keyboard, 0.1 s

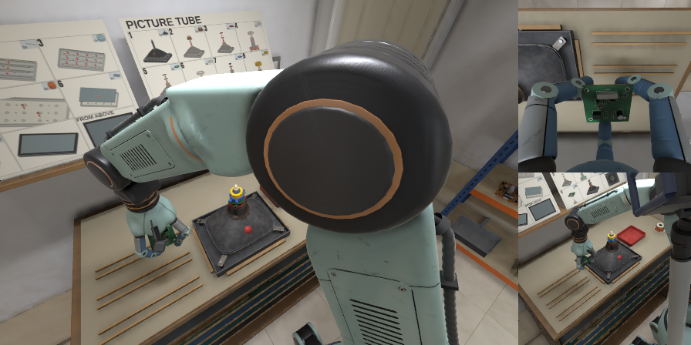R -225 469 270, 0 100 0, -100 0 -3, 31, tips 0 -26 145, 21 12 144, -17 11 144. Base. Camera 662, 0 67 74, 100 0 0

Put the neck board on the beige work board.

> a3 f23 s2 x15 index 0 -1 0
